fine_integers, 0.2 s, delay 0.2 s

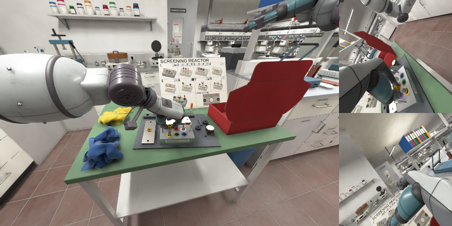R 650 -363 452, 78 57 -26, 62 -75 24, 119, tips 21 -14 152, 30 130 154, 6 130 155. L 634 -90 101, 41 -5 -91, 2 100 -5, 3, tips 22 -41 153, 24 -73 155, 9 -56 79. Camera 265 -17 402, 83 -16 -54, -19 -98 0
65050,-36288,45208,-21057,-9884,-17487,11900,2128,-1357,15191,2994,12958,15361,574,13025,15452,63412,-8999,10090,155,27137,-724,319,2185,-4096,15308,2439,-7300,15543,893,-5610,7852

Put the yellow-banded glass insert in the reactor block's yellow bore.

65015,-36260,45236,-21048,-9892,-17491,11900,2125,-1353,15192,2996,12954,15362,572,13023,15453,63380,-8971,9341,156,27127,-724,0,2358,-5218,15001,2626,-6126,15149,893,-5612,7841
